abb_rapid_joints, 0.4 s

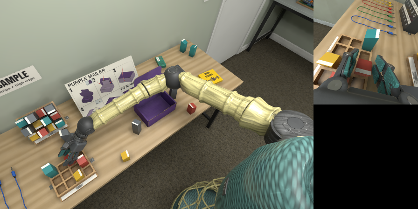R joints 75 24 87 79 86 34 -10, 905 115 95, 33 63 -71, 89 -46 0, 48. Torso joints 741. Base. Camera 391 220 1053, 20 -52 -83, -91 -41 4
MoveAbsJ [75.4,24.2,86.6,79.3,85.6,33.9,-10.0], vmax, fine, tool0;
g_MoveTo 48.5;
Set_torso [741.4];
Set_base [0.0,0.0,0.0];

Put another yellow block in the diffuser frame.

MoveAbsJ [76.0,24.3,86.6,79.8,85.8,34.4,-9.6], vmax, fine, tool0;
g_MoveTo 53.9;
